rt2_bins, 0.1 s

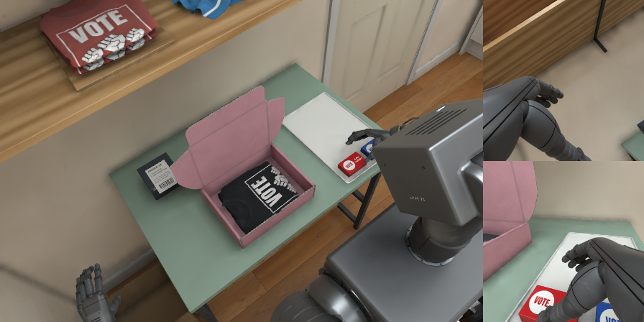R 422 -347 878, 10 71 -70, 99 -2 12, 73, tips 13 -4 104, 18 82 105, 3 82 105, -11 83 102, -23 82 89. L 443 485 1072, 79 -25 -56, -57 4 -82, 81, tips 13 11 103, 18 -89 104, 3 -90 105, -11 -90 102, -24 -88 86. Base. Camera 25 291 1875, 51 -26 -82, -58 -81 -11

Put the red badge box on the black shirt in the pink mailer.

0 128 130 121 128 128 128 22 128 128 128 128 128 128 128 128 128 128 128 128 128 128 128 128 128 128 128 128 128 0 128 128 128 128 128 128 128 128 128 128 128 128 128 128 128 128 128 128
